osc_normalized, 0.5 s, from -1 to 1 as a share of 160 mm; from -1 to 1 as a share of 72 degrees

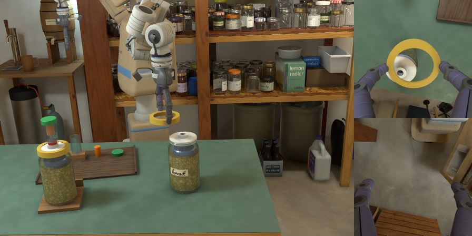R 341 -226 298, 0 0 -100, 0 100 0, 126, tips 0 -74 146, 0 74 147. L 36 754 236, 1 0 -100, 7 -100 0, 83, tips 0 51 146, 0 -49 147. Base. Camera 224 1935 668, -18 -92 -35, -98 20 -5

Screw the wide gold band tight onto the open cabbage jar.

[-0.001, 0.003, 0.000, 0.000, 0.000, 0.000, -1.00, 0.000, 0.000, 0.000, 0.000, 0.000, 0.000, -0.259, 0.174, -0.168, 0.000, 0.002, 0.156, -0.09, 0.000, 0.000, 0.000, 0.000, 0.000, 0.000, 0.000, 0.000, 0.000]
